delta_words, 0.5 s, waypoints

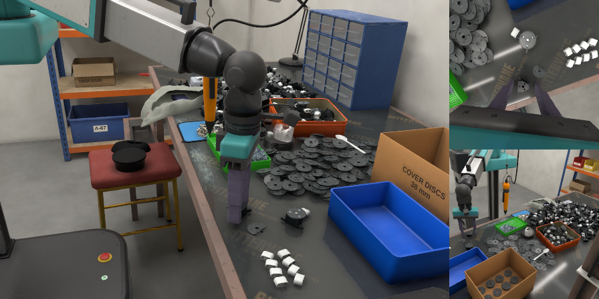R 37 426 631, 0 100 0, -26 0 -97, 58. Camera 1196, 1 43 90, 100 -2 0

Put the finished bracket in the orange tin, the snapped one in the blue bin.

R right 0 close 44
